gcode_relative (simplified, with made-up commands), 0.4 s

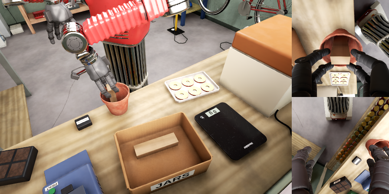R 449 24 1141, 0 0 -100, 0 100 0, 126, tips 18 -74 147, 18 74 147, -18 74 147, -18 -74 147. L 519 235 1013, -19 21 -96, -74 -67 0, 46, tips 18 31 147, 18 -31 147, -18 -23 145, -18 23 145. Camera 931 589 1486, -62 -31 -72, -39 92 -5

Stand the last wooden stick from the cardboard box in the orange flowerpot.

T2 G91 G1 X-0.4 Y-0.4 Z-0.5 A0.0 B0.0 C0.0 S52.2
T2 M100 (thumb) 0.0 -0.1 0.0
T2 M100 (index) 0.0 0.1 0.0
T2 M100 (middle) 0.0 -3.8 0.5
T2 M100 (ring) 0.0 3.8 0.5
